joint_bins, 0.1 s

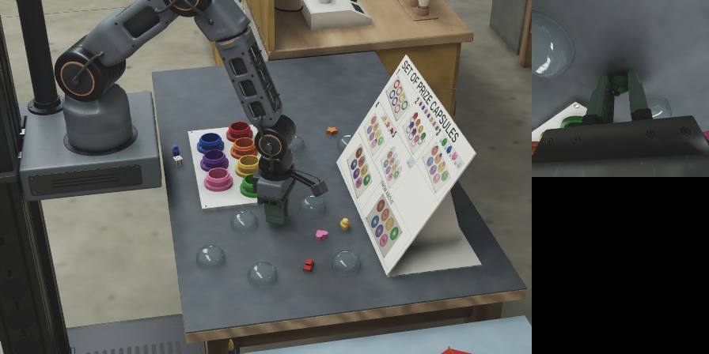R joints 28 44 115 -1 21 1, 413 -187 13, 0 0 -100, -48 -88 0, 21. Torso joints 583. Base. Camera 171 -1670 1084, 12 83 -55, 99 -16 -2

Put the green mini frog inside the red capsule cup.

128 121 131 130 132 123 53 128 128 128 128
